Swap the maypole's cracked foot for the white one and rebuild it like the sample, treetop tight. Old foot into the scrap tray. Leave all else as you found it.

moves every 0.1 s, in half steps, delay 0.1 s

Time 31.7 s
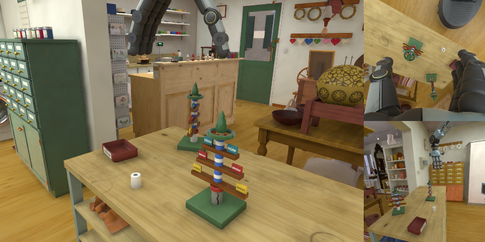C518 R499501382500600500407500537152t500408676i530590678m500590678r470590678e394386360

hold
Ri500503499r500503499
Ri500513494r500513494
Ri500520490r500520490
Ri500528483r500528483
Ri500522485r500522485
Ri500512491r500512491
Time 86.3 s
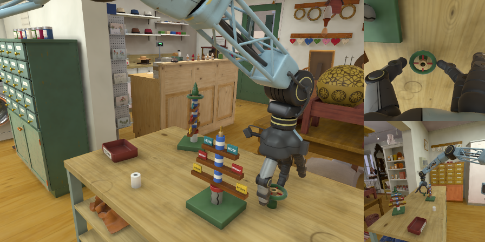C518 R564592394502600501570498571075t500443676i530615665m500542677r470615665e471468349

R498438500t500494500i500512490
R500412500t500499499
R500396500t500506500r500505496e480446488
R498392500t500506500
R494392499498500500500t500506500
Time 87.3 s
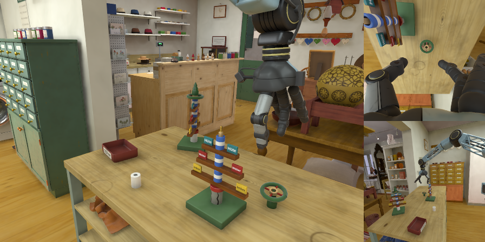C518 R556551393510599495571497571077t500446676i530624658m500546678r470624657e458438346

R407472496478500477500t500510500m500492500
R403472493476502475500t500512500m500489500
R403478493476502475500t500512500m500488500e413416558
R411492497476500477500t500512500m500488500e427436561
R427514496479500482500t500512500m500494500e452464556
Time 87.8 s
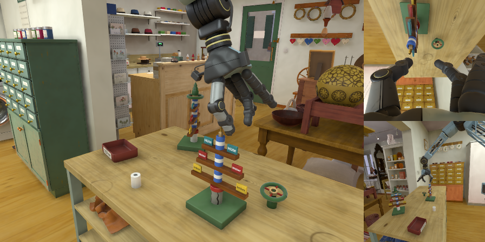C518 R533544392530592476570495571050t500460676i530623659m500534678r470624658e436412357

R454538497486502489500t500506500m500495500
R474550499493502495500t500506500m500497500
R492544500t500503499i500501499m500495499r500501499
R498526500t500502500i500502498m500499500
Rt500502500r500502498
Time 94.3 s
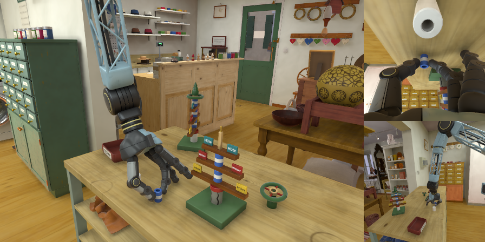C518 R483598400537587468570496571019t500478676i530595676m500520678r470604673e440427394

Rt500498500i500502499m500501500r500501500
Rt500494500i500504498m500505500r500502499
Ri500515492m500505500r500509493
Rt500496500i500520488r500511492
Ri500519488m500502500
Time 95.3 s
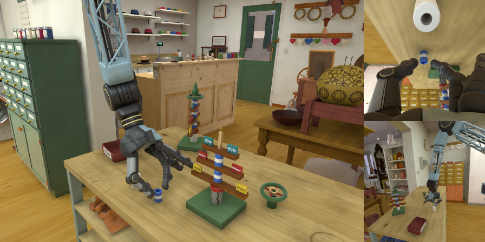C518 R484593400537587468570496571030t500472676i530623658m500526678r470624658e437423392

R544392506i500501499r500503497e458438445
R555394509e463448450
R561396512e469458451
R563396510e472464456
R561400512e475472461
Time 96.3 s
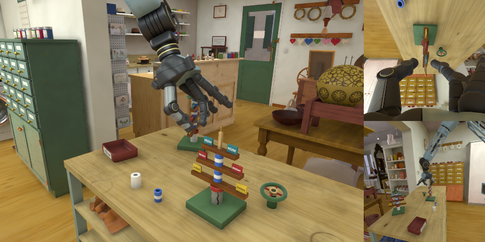C518 R511548402537587468570496571030t500472676i530624657m500526678r470623659e424404372

R552564453500500500500e553540490
R540556463
R526540472
R515520487
R503506496
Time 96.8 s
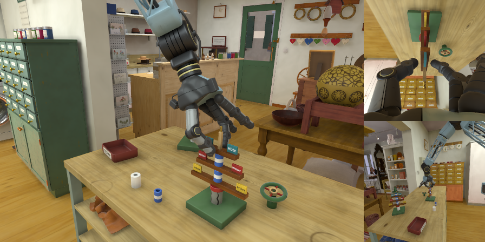C518 R523560392536588468570497571030t500472676i530624657m500526678r470623659e436413370

R500500500
hold
hold
Rt500503500m500497500r500502498
Rt500507500m500493500
R500500498t500505500m500490500
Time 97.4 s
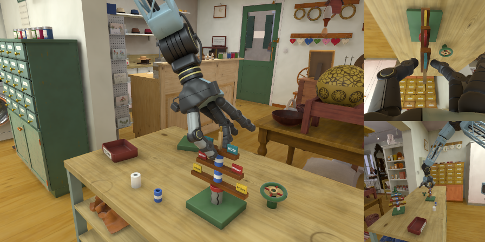C518 R523561391537587468570497571028t500474676i530624657m500525678r470622659e436413370

Rt500505500m500495500
Rt500505500m500495500
Rt500501500m500497499
Rt500503498i500497503m500492497r500501499
Rt500505497i500493506m500488495r500497502
R500492500t500506497i500493506m500487495r500493505
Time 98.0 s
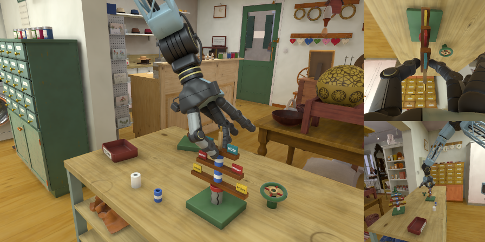C518 R524561391537587468570496571016t500479676i530623658m500519678r470621661e436413370

R500476500t500507498i500492506r500493506
R498448500t500506498i500492506r500495503
R498418500i500492506r500498501
R498402500i500492505r500497502e455458471
R498402500i500492505r500493504e455460471
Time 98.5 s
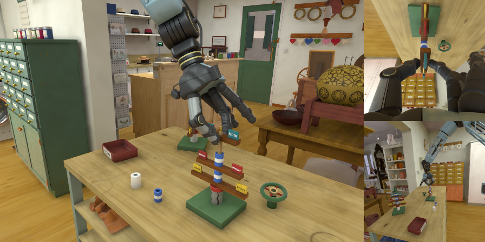C518 R524549391537587468570496571015t500479675i530611668m500518678r470609669e431408368

R487424502i500492505e459466480
R468452506i500492505
R442488513i500493504r500496502
R421520517i500496502r500495502
R413550518
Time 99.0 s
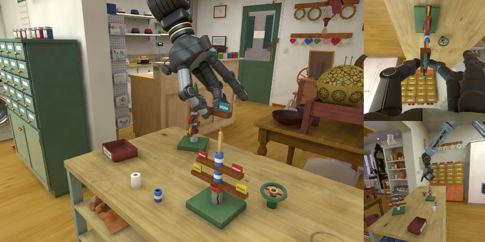C518 R515537393537587468570496571015t500479675i530600675m500518678r470601673e420400364

R420574515i500498500r500496502e501506527
R432590513r500496502e521520530
R443598511i500497501e534530537
R445602512e536536544
R447600512e538540548
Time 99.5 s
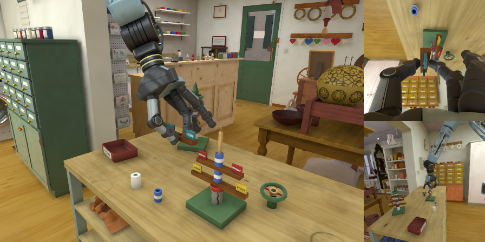C518 R498557397537587468570496571015t500479675i530596675m500518678r470595676e421402372

R447600510e539544552
R447600510e540548555
R453596509e541554553
R466586506e538554546
R481568502e532546535
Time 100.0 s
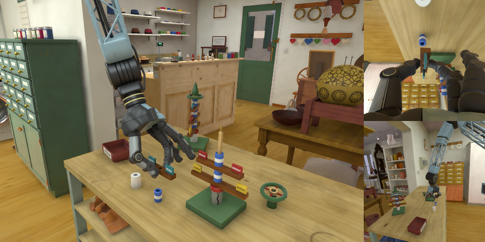C518 R485582399537587468570497571015t500479675i530595676m500518678r470595676e431413385

R492548500e524534523
R498526502e514520511
hold
hold
hold
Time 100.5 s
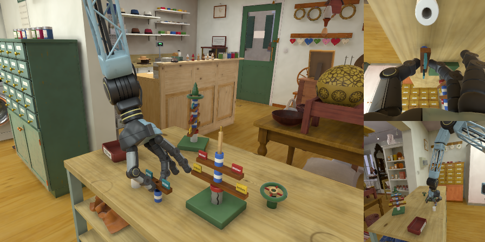C518 R483591399536587468570497571015t500479675i530595676m500518678r470595677e437421390

hold
R500508500
R502516500500498500500
R502520500
R502516500
R500510500
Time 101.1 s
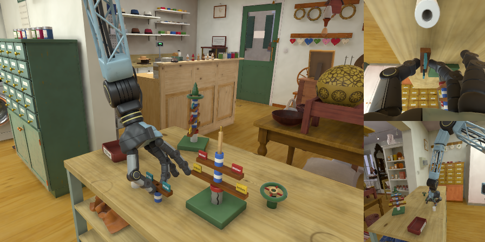C518 R484593400537588468570497572015t500479675i530595676m500518678r470595677e438423391

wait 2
Rt500505498m500492497
Rt500502499m500497499
Rt500499500m500501500
hold
Rt500499500m500501500
Rt500499500
Rt500497500m500503500
Rt500494500i500510495m500506500r500510495
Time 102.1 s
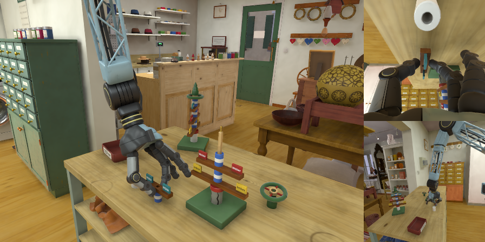C518 R484595400537588468570497572019t500477675i530595676m500520678r470595677e439424392

Ri500517491m500505500r500517491
Rt500497500i500517490r500519489
R500496500i500516489m500502500r500516489
R500484500t500499500i500514490r500512491
R504466501i500511492r500510492
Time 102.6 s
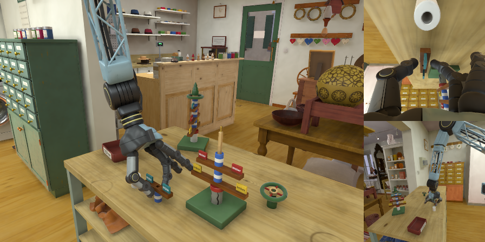C518 R484594400537588468570497572030t500472675i530616664m500525678r470616664e438424392

R518438503m500501500
R535416507i500502498r500503497e467450459
R553408510e471452452
R563408510500502500500i500503497e477462453
R569410513r500504496e482468458
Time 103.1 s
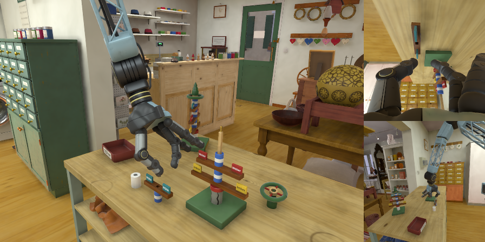C518 R492577401537588469569496572031t500472675i530622660m500526678r470622660e432414385

R569412511e485474460
R572422508e492482466
R571438500500502500500e501494472
R573472480e517508477
R573506461e530522479
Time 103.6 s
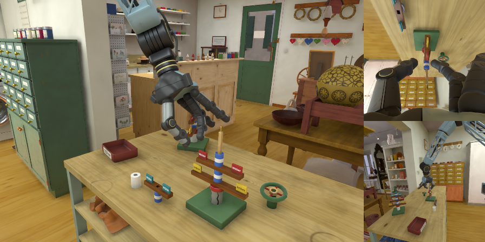C518 R510557403536588468571497571032t500472675i530622660m500526678r470622660e429408375

R564532451e538530483
R552540453e537530487
R533532466e526524493
R521522478e515514497
R510510490e506506499
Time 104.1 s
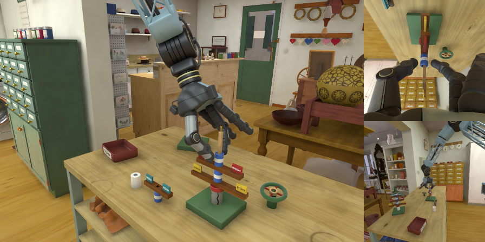C518 R523564392536588468571497571032t500472675i530622660m500527678r470622659e437415371

Re502502500
hold
hold
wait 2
R498498502t500501501i500503497m500498500r500503497
Rt500504501m500495500
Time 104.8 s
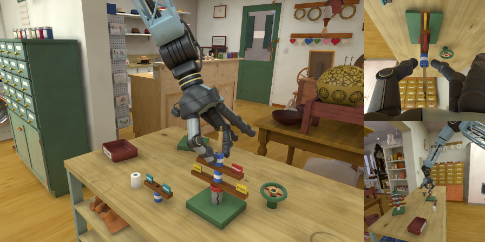C518 R524565391536587468571496571032t500472675i530622660m500527678r470622659e438416371

Rt500508500
Rt500505500i500503497m500495500
Rt500506500m500495500
Rt500504500m500495500
Rt500502499i500503497m500496499r500503497
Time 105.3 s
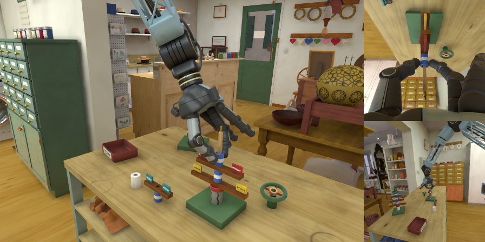C518 R523565392537587468571496571019t500478676i530621660m500521678r470621660e438415371

Rt500504498i500501499m500492497r500500499
R500498500t500507497i500496503m500488495r500496503
R498484500i500493505r500493505
R498464500t500508497i500493505r500494504
R500430500i500496503m500489496r500497502
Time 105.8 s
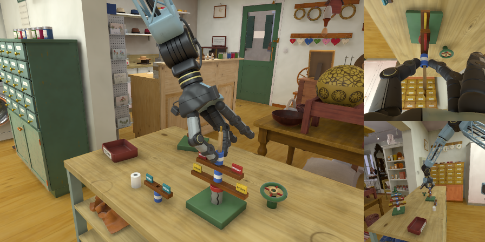C518 R523563391536587468571496571017t500479676i530611668m500519678r470611668e437415370

R500404500r500500499e457454471
R500388500i500501499r500502499e450450466
R500388498e449454470
R503404505e457466479
R508426512
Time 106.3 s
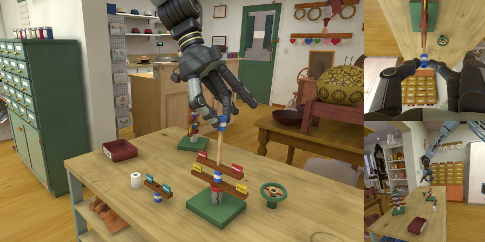C518 R523538391537587468570496571017t500479675i530605672m500519678r470607671e426404364

R523464529
R538500546
R544546555
R544576555
R539596550e571570542
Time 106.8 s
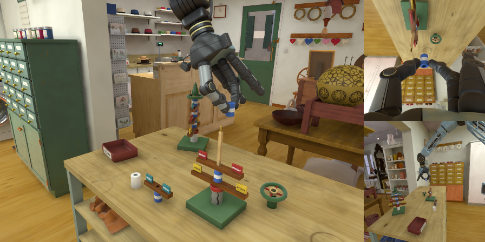C518 R531537401536588468571497571017t500479675i530603673m500519678r470608671e429406367

R538602546e568574540
R534606543e563576543
R534606543e556580546
R534604545e554582545
R534606543e550586544
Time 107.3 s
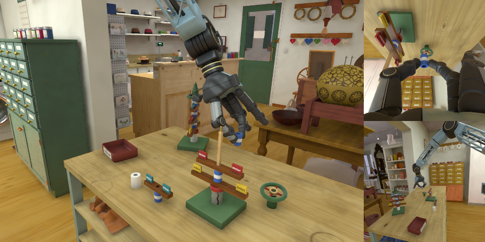C518 R540562412536588467571497570017t500479675i530603673m500519678r470608671e445425377

R534606543e547588544
R532604543e541592543
R526596536e534582537
R516584521e525568529
R508560510e515544519
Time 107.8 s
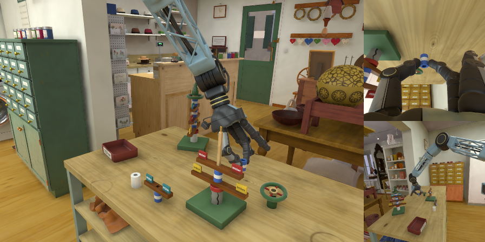C518 R548587422536588467571497570017t500479675i530603673m500519678r470608671e457448388

R502540502e508526510
R500516500
hold
R500500500
hold
hold
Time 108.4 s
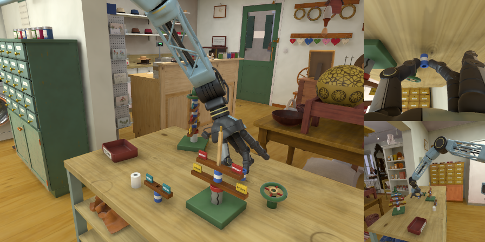C518 R548595423537587468571496571017t500479675i530603673m500519678r470608671e459455391

R500508500
R500516500
R500520500
R502514500
R500508500
